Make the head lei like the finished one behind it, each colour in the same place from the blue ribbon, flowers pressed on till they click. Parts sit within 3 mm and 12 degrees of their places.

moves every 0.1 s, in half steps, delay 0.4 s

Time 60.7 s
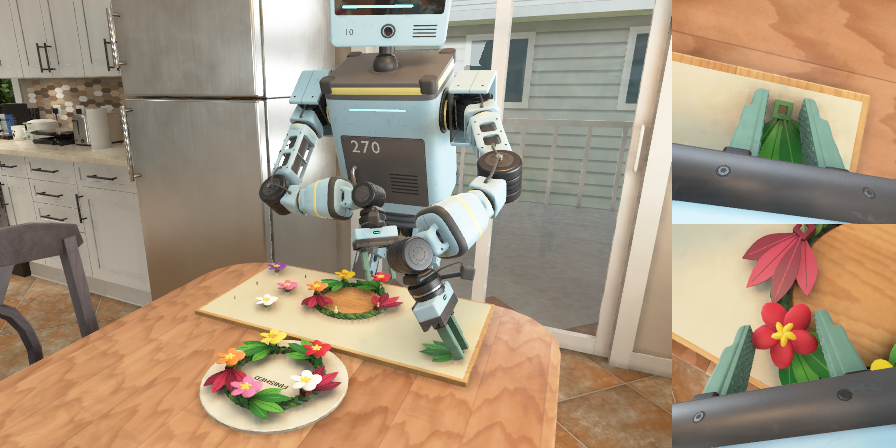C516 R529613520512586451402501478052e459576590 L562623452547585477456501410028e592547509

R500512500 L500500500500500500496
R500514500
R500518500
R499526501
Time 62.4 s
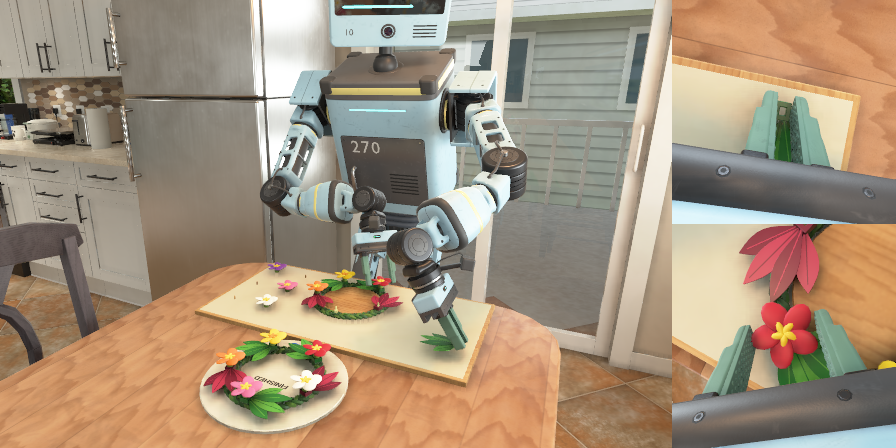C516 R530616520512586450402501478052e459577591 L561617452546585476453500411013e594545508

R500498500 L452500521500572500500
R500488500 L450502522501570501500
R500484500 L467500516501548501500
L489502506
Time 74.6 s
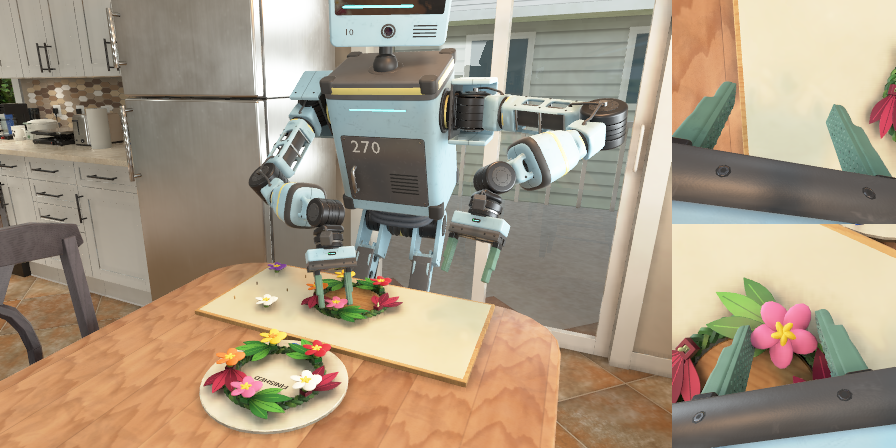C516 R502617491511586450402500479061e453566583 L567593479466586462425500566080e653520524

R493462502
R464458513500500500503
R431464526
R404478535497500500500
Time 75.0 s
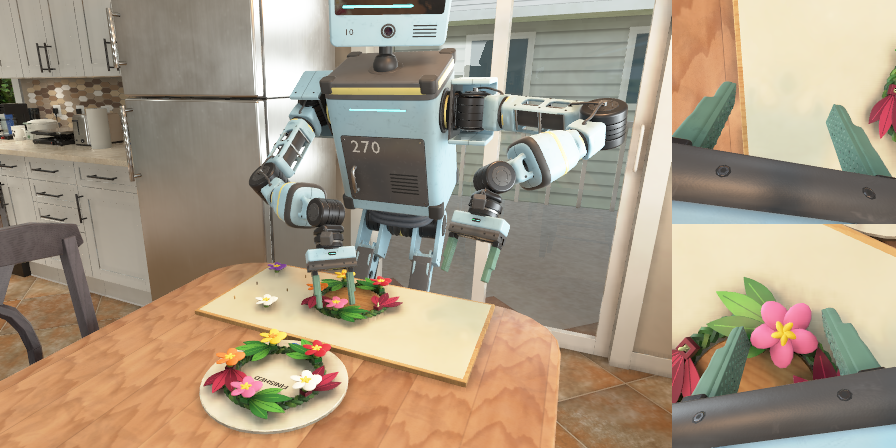C516 R502616491511586451402500479064e453566583 L567593479466586462425500566080e653520524

R393494538496500499500
R389506540
R396510538499500499500
R411518533497500500500
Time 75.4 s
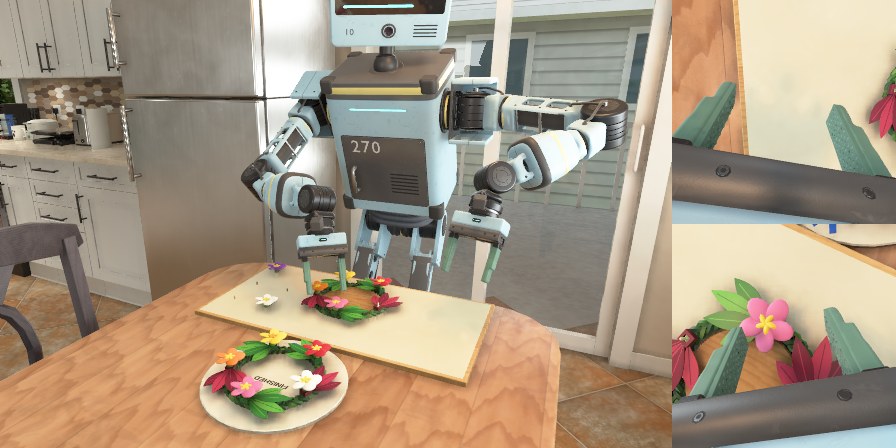C516 R494608494511586451402500479067e445563586 L567593479466586462425500566080e653520524

R431522526
R453520517
R471516509
R486508504
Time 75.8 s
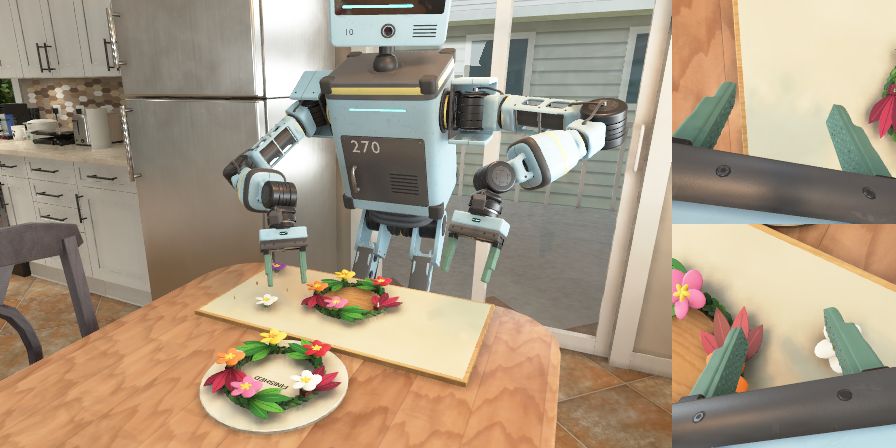C516 R470608502511585449402500479067e429562600 L567593479466586462425500566080e653520524

hold
R500500500
hold
R500502500
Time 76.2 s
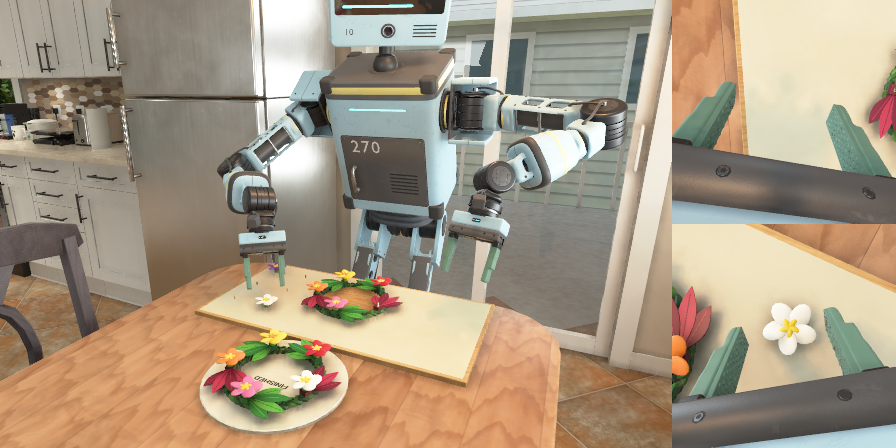C516 R459612506511584448402500479067e424562607 L567593479466586462425500566080e653520524

R501510496499500499500
R504518493
R504526493
R501530493
R501530496
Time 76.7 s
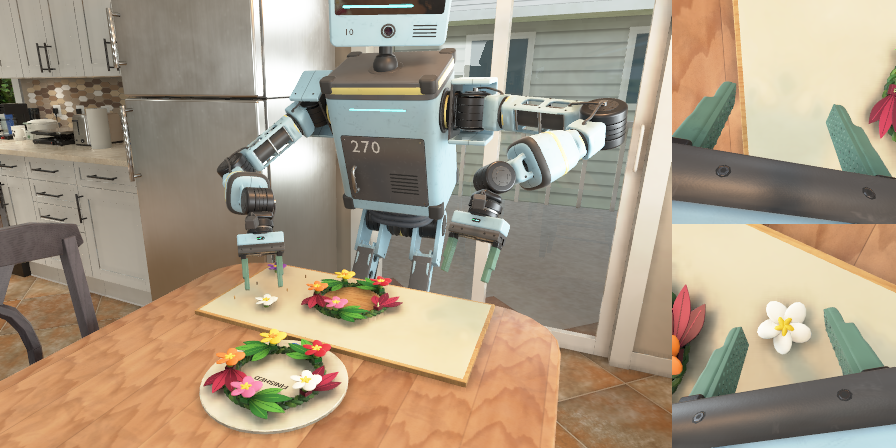C516 R458613506511584448402500479067e424562608 L567593479466586462425500566080e653520524

R501524499
R500514500
R500508500
R500504500
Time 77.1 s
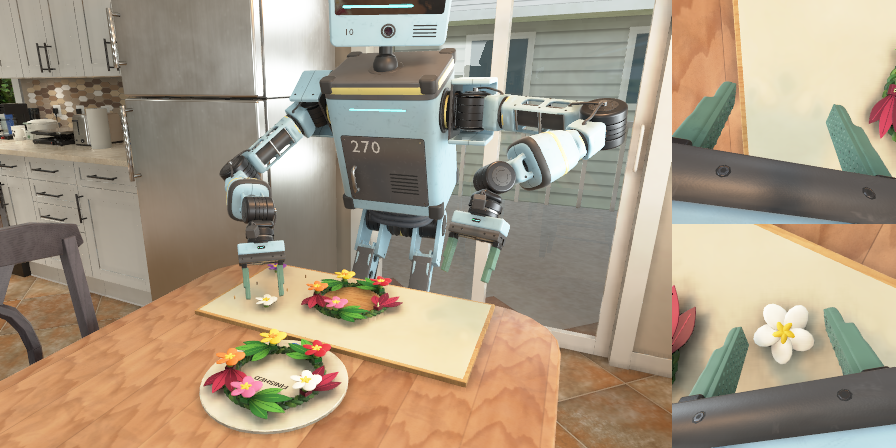C516 R459619505512584447402500479067e426564607 L567593479466586462425500566080e653520524

hold
hold
R500500500500500500479
hold
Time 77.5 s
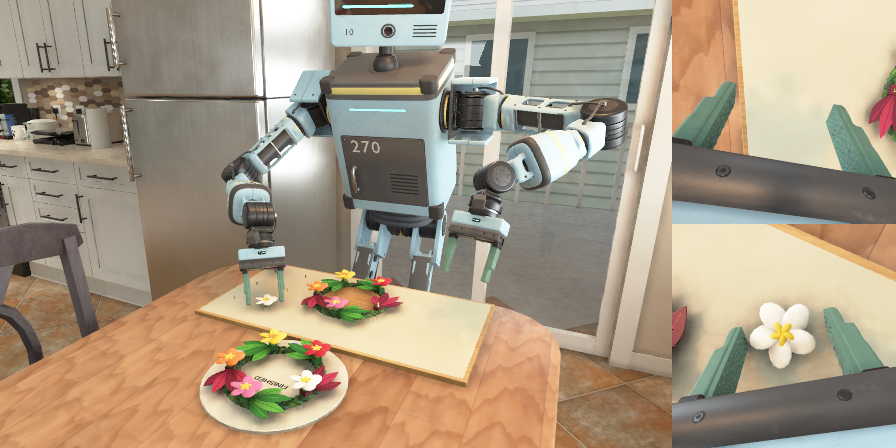C516 R459622504512584447402500479067e427566607 L567593479466586462425500566080e653520524

hold
hold
hold
hold
R499500501501502501490
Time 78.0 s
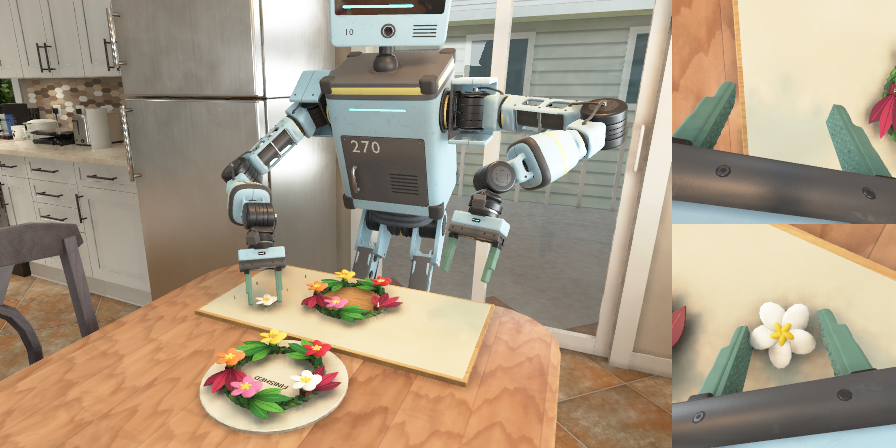C516 R460622504512584447402500479053e428566607 L567593479466586462425500566080e653520524

hold
R497500500500500500500
hold
hold
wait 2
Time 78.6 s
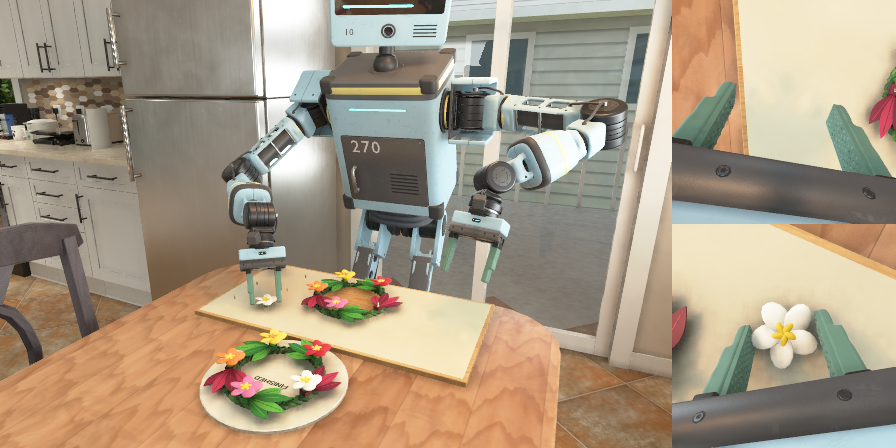C516 R459622504511584448402500479052e428566606 L567593479466586462425500566080e653520524

R497482500
R501458501
R520434499e487476491
R547430499
R578454500
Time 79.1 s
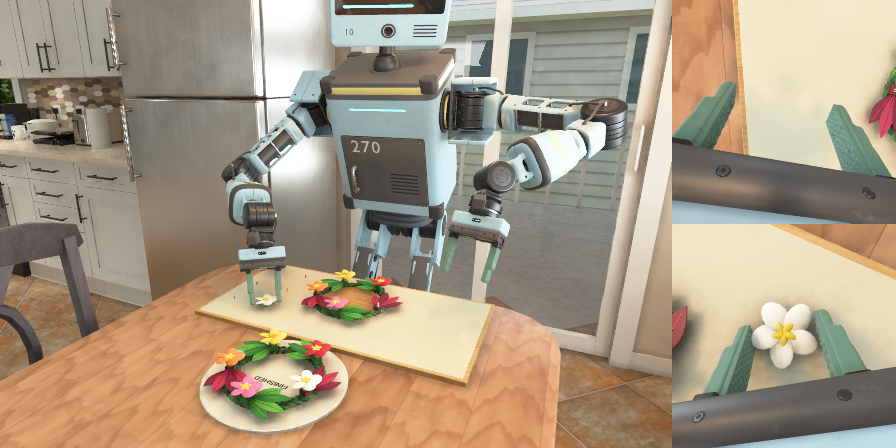C516 R459622504512584448402501479052e428566606 L567593479466586462425500566080e653520524

R605482500
R616498503
R616500503
R613500500
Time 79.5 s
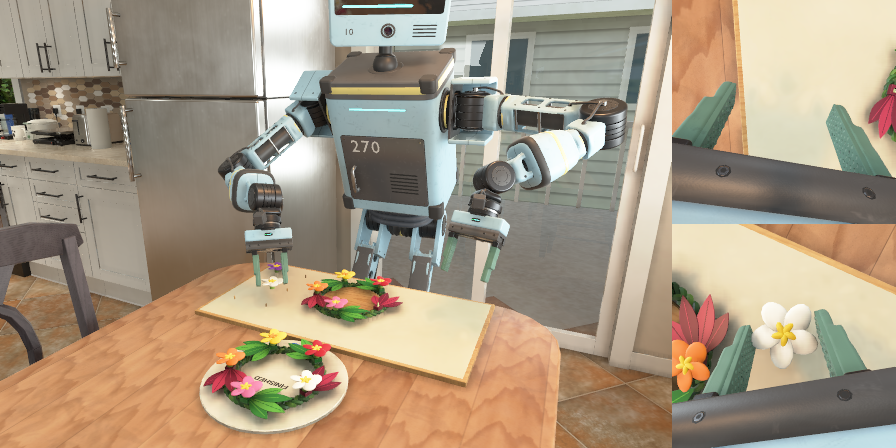C516 R466608505511584447402500479052e426562605 L567593479466586462425500566080e653520524

R615502501
R612506501
R603510502
R588514501e559508470
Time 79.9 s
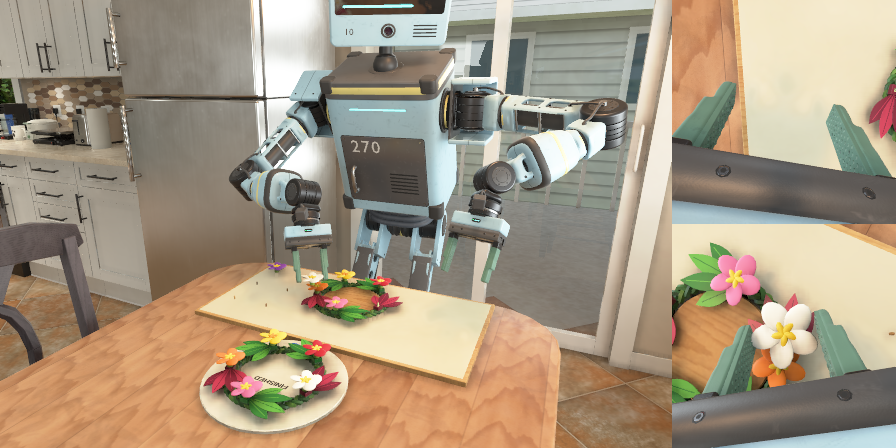C516 R491607505511584447402500479052e435566597 L567593479467586462425500566080e653520524

R569516501
R548514500
R530510503501500499500
R513506501
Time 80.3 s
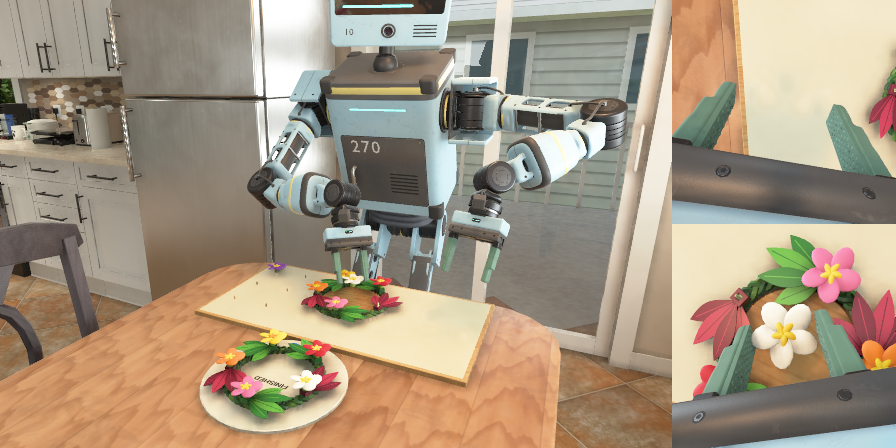C516 R514609505511584447402500479052e450571589 L567593479467586462425500566080e653520524

hold
hold
hold
R504500487
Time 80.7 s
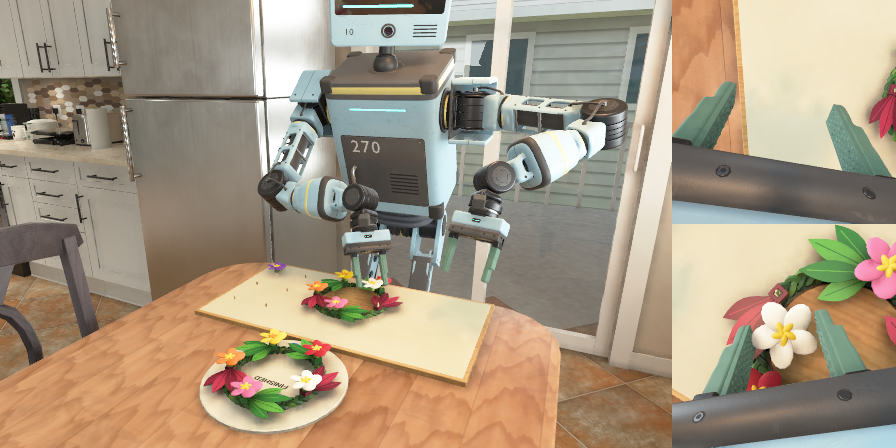C516 R523611505512584447402501480052e458572586 L567593479466586462425500566080e653520524

R507500474501500501500
R509500463501498501500
R508502459
R507504466
R506506478500500500500
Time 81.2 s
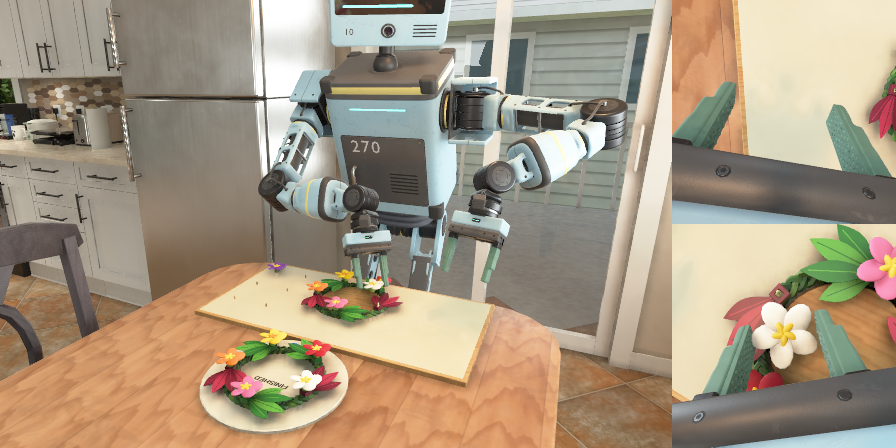C516 R524612504512584447402501480052e459572585 L567593479466586462425500566080e653520524

R502506489
R501504496
hold
hold
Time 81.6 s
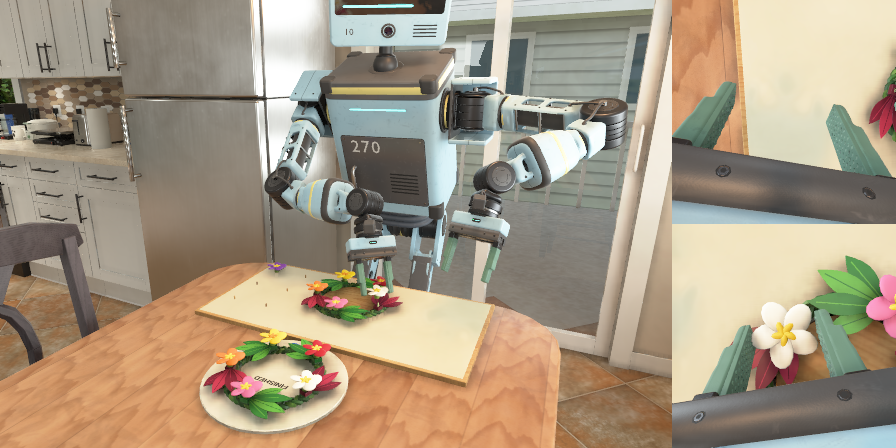C516 R526612497512585448402501479052e465569581 L567593479467586462425500566080e653520524

hold
R499504501
R500506500
R500508500
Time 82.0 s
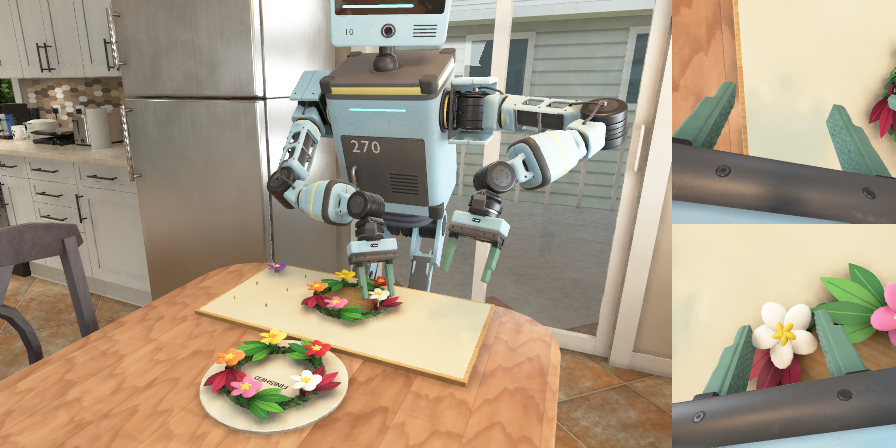C516 R526613495512585449402500479052e466568580 L567593479466586462425500566080e653520524

R501508501
R500510500
R500512500
R500516500
R499520501
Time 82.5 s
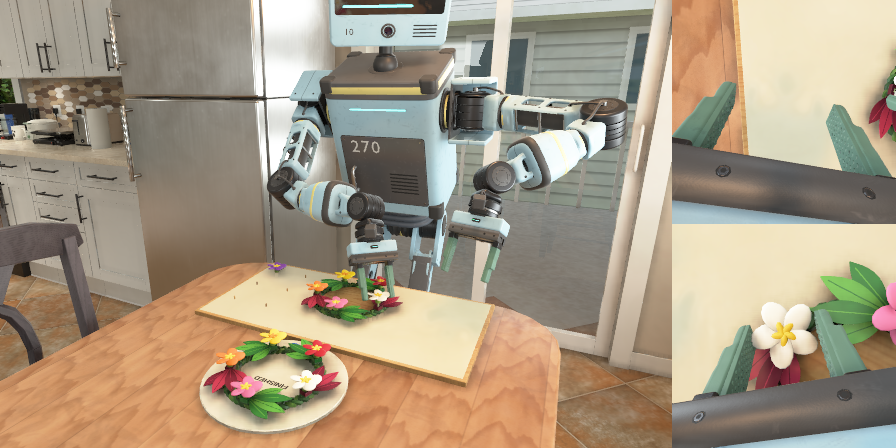C516 R526614495512585449402500479052e466569580 L567593479466586462425500566080e653520524

R499526501
R499532501
R499534501504500501500
R499532501
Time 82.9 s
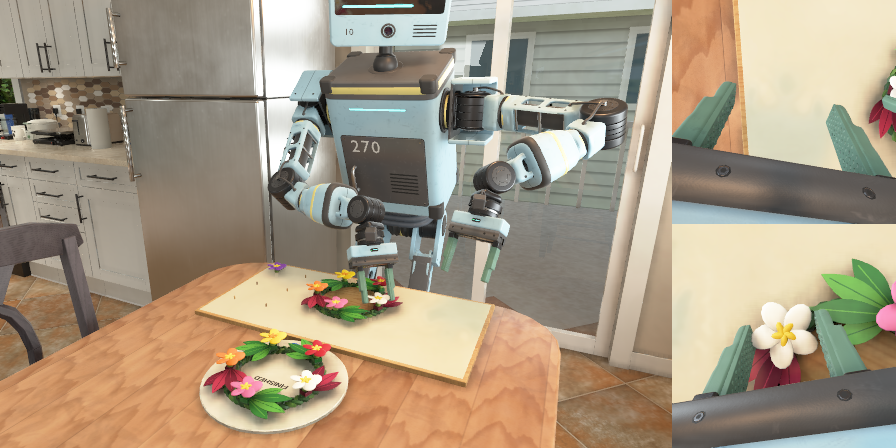C516 R526616495512585448402500479052e467569581 L567593479466586462425500566080e653520524

hold
hold
R499516501
R499504501
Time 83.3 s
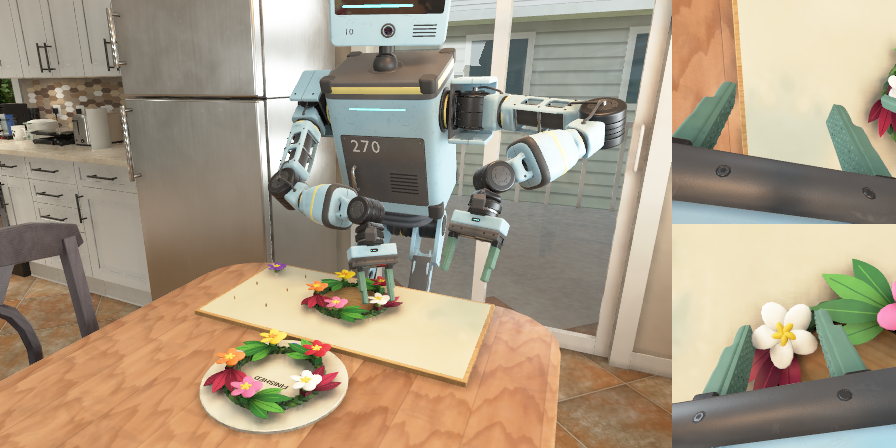C516 R526616495512584446402500478052e467570581 L567593479466586462425500566080e653520524

R499502501
R499500501503500500512
hold
R500500500
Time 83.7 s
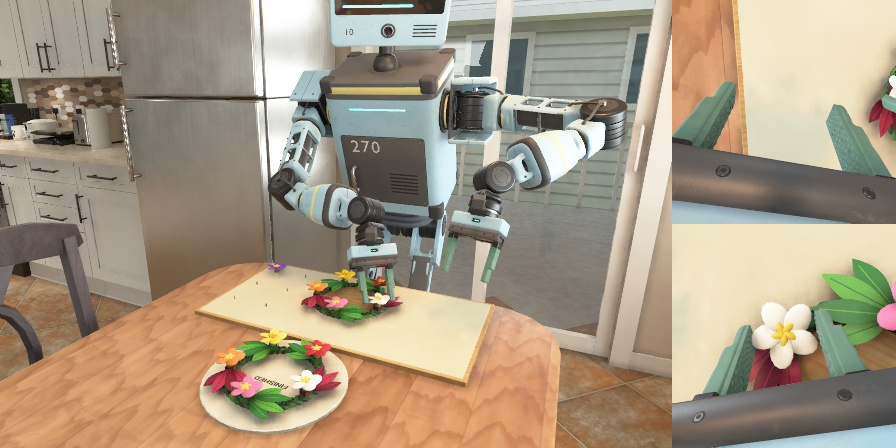C516 R526616495511584447402500478052e466570581 L567594479467586462425500566080e653520524

hold
R501498499
R500482500
R497462503500500500516
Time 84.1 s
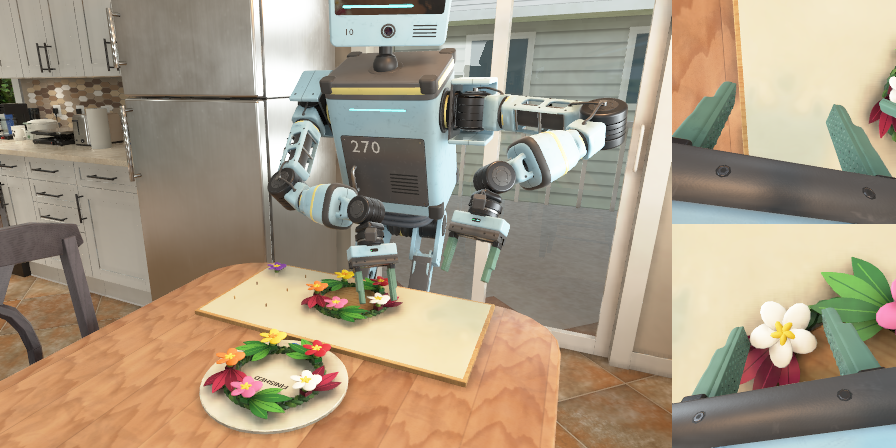C516 R526616495511585448402500479064e466569581 L567593479466586462425500566080e653520524

R477448517501506501500
R455444535503514500500
R435450552503520500500
R421458564503524500500
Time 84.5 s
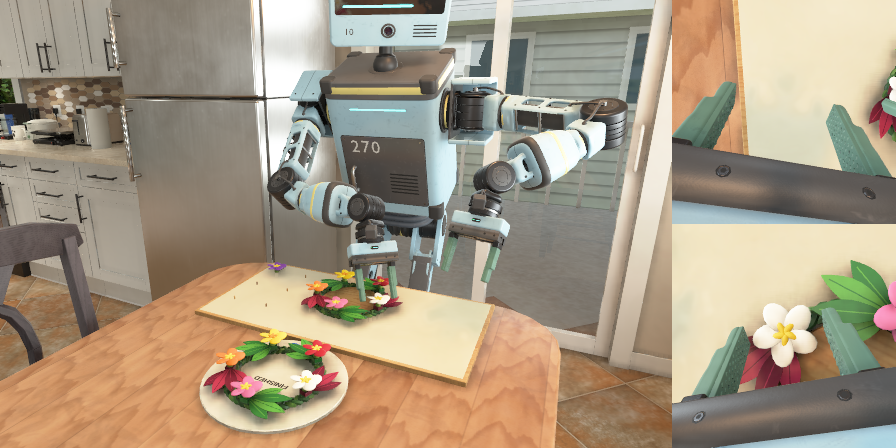C516 R526613495511585448402500479064e466569580 L567593479466586462425500566080e653520524

R416462567501524501500
R417464565501524501500
R418464564503526500500
R422466562503524500500e434478532
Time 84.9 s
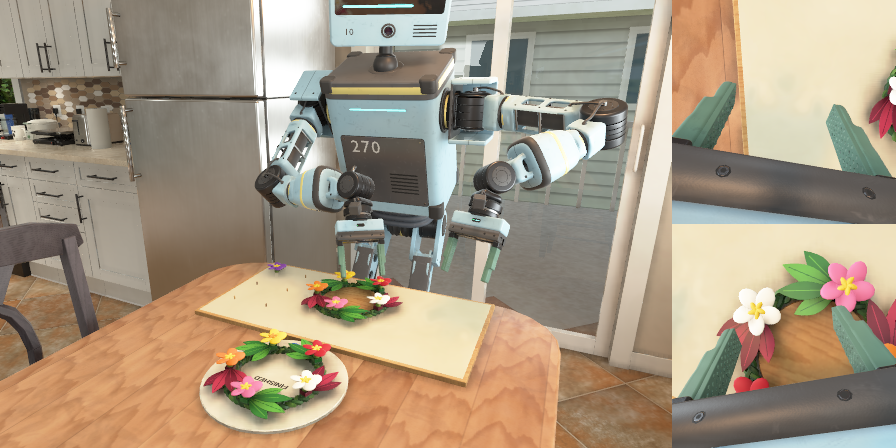C516 R515602504505585448401500490080e457568583 L567593479466586462425500566080e653520524

R433470553503520500500e439470526
R447476541503516500500e452472521
R463484529503512500500e464474513
R475492518501508501500e475480507
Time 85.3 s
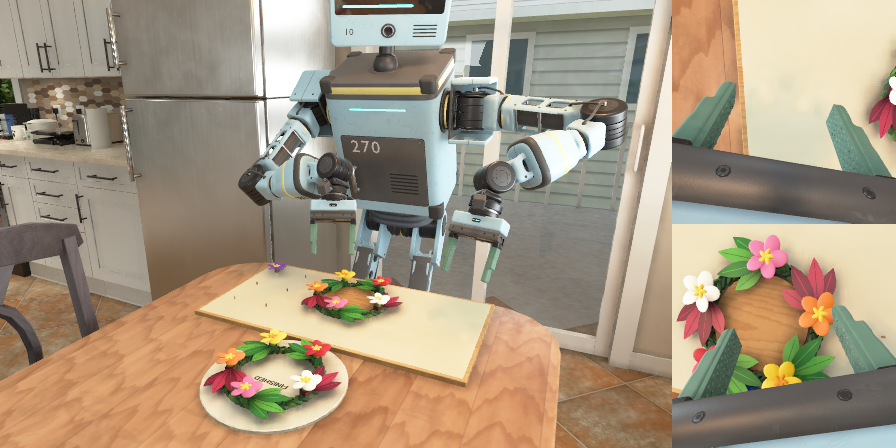C516 R497594518496586449400501508080e443569593 L567593479466586462425500566080e653520524

R488496508e487488502
R497500503
hold
hold
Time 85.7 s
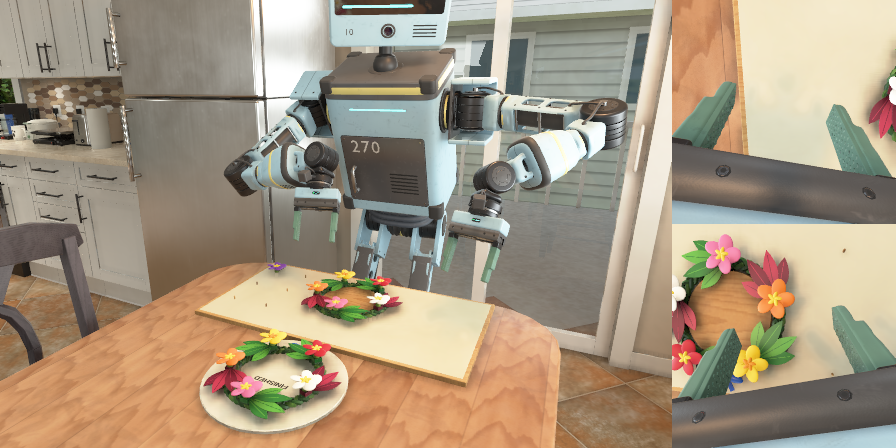C516 R487589526491586451402500519080e432563597 L567593479466586462425500566080e653520524

R500500500
hold
hold
hold
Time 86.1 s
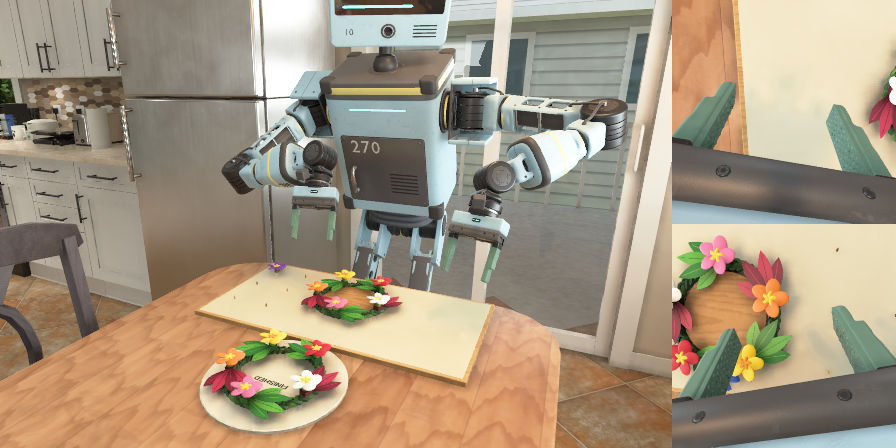C516 R486589527490586451402500520080e430561598 L567593479466586462425500566080e653520524

hold
hold
hold
hold
